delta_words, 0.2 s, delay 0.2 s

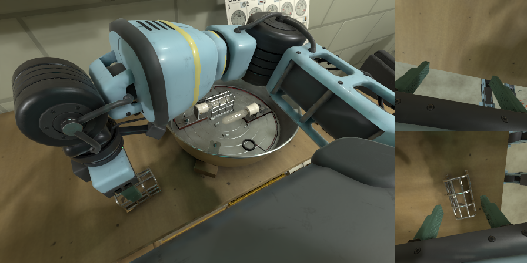R -142 322 130, -1 100 0, 55 1 -84, 68. L -465 263 -59, 1 100 0, 90 -1 43, 110. Base. Head -26 52. Camera 412, 0 78 62, 100 0 0

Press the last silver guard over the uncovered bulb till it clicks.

R right 4 down 9 away 2 ccw 1 L right 0 B500500500 E500500
